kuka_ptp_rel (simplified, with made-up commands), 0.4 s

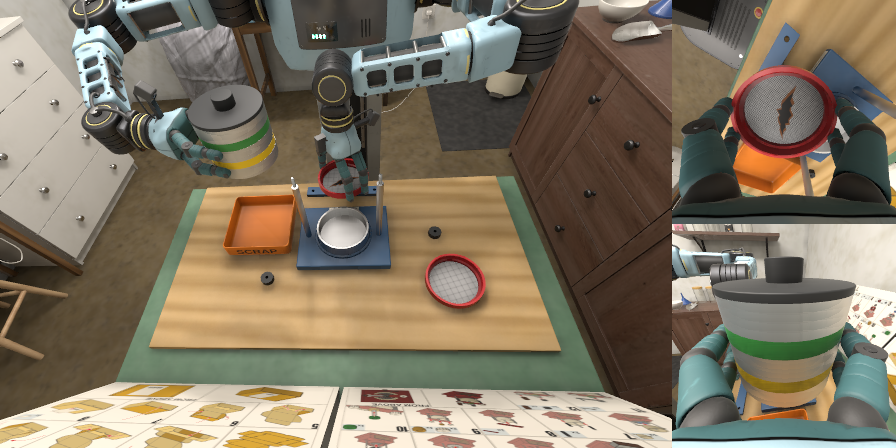R joints 81 82 -93 109 -1 55 168, 445 -177 1090, 14 99 -5, 99 -14 0, 104, tips 18 -59 131, 19 61 132, -19 60 132, -19 -60 132. L joints 90 19 -97 109 -93 83 123, 370 -8 917, 2 0 -100, 84 54 1, 102, tips 19 59 132, 19 -60 132, -19 -59 133, -19 59 132. Torso joints 688. Base. Camera 853 37 1404, -58 -9 -81, -3 100 -9

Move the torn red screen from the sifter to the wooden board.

R: PTP_REL {A1 -0.10, A2 -0.11, A3 -0.06, A4 -0.12, A5 0.04, A6 0.01, A7 -0.16}
R: GRIP(89.4)
L: PTP_REL {A1 0.68, A2 14.97, A3 -6.17, A4 13.04, A5 -4.52, A6 -3.97, A7 -40.83}
L: GRIP(87.7)
SET_torso({t1 0.9})
